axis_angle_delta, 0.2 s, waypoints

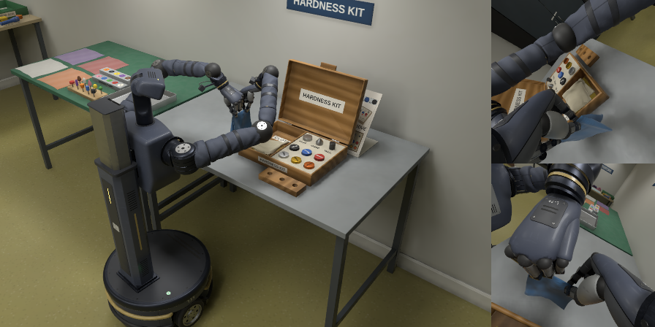R 532 -109 160, -21 -1 -98, -6 100 0, 0, tips 17 37 125, 17 52 126, 7 45 62, -10 43 56, -22 42 51. L 458 -115 161, 21 2 -98, -6 100 0, 0, tips 15 -39 125, 16 -53 126, 7 -45 63, -10 -43 56, -22 -42 51. Base. Camera -859 -1468 1123, 60 59 -55, 69 -72 -1

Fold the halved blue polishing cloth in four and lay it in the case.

right position: 0.0 0.0 0.0; thumb: 0.0 2.3 -0.9; index: 0.4 -2.3 -1.1; middle: 0.0 0.0 0.0; ring: 0.0 0.0 0.0; little: 0.1 -0.1 0.1
left position: 0.0 0.0 0.0; rotation: -0.95 -0.26 -0.16 0.1; gripper: 0.0; thumb: 0.3 -2.5 -1.0; index: 0.5 2.4 -1.1; middle: 0.0 0.0 0.0; ring: 0.0 0.0 0.0; little: 0.1 0.1 0.1
base: 0.0 0.0 0.0
